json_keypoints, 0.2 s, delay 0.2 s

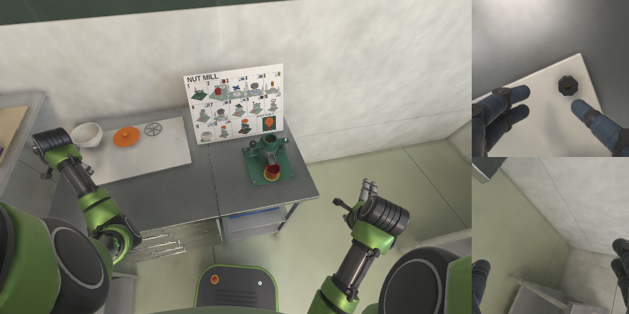R 388 -390 108, 69 -38 -62, 55 -30 78, 126, tips 0 -75 146, 12 74 147, -12 74 147. L 445 636 69, 0 0 -100, 17 99 0, 44, tips 0 31 146, 12 -30 147, -12 -30 147. Base. Camera 102 6 778, 55 4 -84, 7 -100 0
{"right": {"points": [305.6, -344.3, 182.4, 348.0, -367.9, 50.5, 427.8, -411.4, 164.9], "thumb": [0.0, -74.9, 145.6], "index": [11.5, 73.7, 146.7], "middle": [-11.5, 73.7, 146.7]}, "left": {"points": [445.6, 636.6, 189.2, 450.9, 667.6, 69.2, 440.1, 604.9, 69.3], "thumb": [0.0, 30.9, 145.6], "index": [11.5, -29.9, 146.9], "middle": [-11.5, -29.8, 146.8]}, "base": [0.0, 0.0, 0.000]}

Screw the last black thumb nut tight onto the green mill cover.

{"right": {"points": [305.7, -344.5, 182.2, 348.1, -367.8, 50.3, 427.9, -411.6, 164.7], "thumb": [0.0, -74.8, 145.6], "index": [11.5, 73.6, 146.8], "middle": [-11.5, 73.6, 146.8]}, "left": {"points": [439.7, 661.5, 176.7, 445.1, 692.8, 56.7, 434.3, 630.2, 56.7], "thumb": [0.0, 31.0, 145.6], "index": [11.5, -29.4, 146.8], "middle": [-11.5, -29.9, 146.8]}}
